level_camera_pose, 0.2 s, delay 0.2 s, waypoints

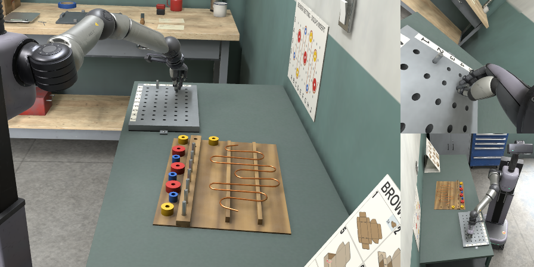R -60 645 1746, 0 100 0, 36 0 93, 3, tips 13 31 104, 20 47 105, 5 45 105, -8 35 50. Base. Camera 689, 2 43 90, 100 -4 0
R485661687500600500536500593003t500500500i500500500m500500500r500500500 B500500500

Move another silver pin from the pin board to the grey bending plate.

R485661687500600500535500594000t500503499i500498500m500498499 B500500501
